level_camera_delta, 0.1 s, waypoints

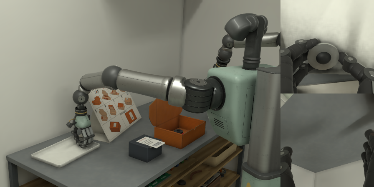R 434 501 1937, -12 94 32, -93 1 -37, 126, tips 0 -76 145, 23 73 147, 0 74 147, -23 74 147. L -277 701 1600, 0 100 -1, -80 1 60, 42, tips 0 27 143, 23 -24 145, 0 -33 145, -23 -24 145. Base. Camera 721, 1 27 96, 100 -2 0

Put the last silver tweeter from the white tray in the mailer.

R500500501500500500500t500501500i500500500m500500500r500500500 L500502499500499501486t500492499i500503500m500511500r500501501 B500501500
